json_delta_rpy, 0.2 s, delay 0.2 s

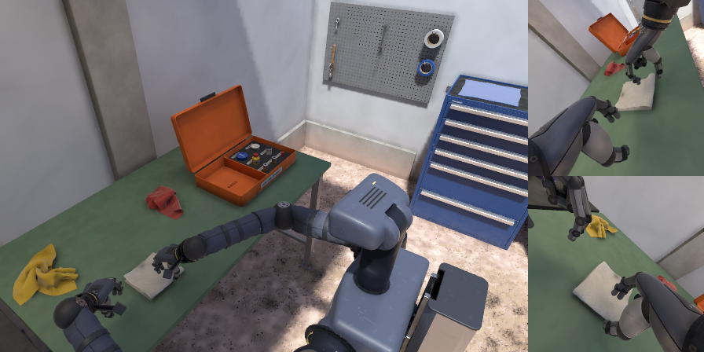R 661 98 858, 14 1 -99, 99 8 14, 46, tips 15 16 125, 24 77 126, 6 77 125, -10 40 67, -21 39 60. L 688 280 892, 13 -17 -98, -57 80 -21, 50, tips 15 -14 124, 24 -79 125, 6 -80 125, -10 -40 66, -21 -39 60. Base. Camera -26 559 1803, 45 -68 -58, -83 -56 1

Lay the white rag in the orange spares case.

{"right": {"position": {"x": 0.2, "y": 3.0, "z": -11.3}, "rotation": {"roll": -0.1, "pitch": -0.1, "yaw": -1.7}}, "left": {"position": {"x": -0.4, "y": 0.5, "z": 0.7}, "grip": 0.52}}
